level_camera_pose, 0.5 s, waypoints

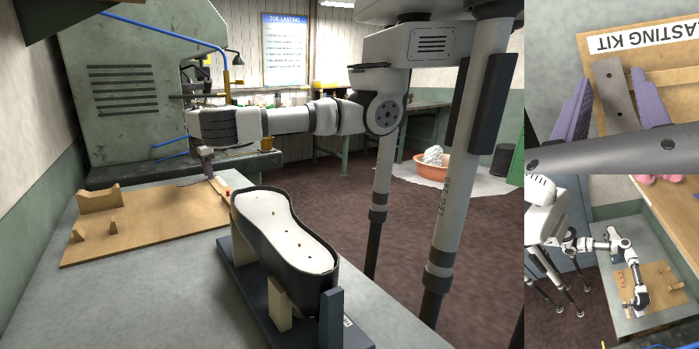R -212 335 964, 11 99 9, 48 3 -88, 37. Base. Camera 366, -1 34 94, 100 3 0
R447584491511599509548503412037 B500500500

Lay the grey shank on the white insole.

R447584491511599509548503412000
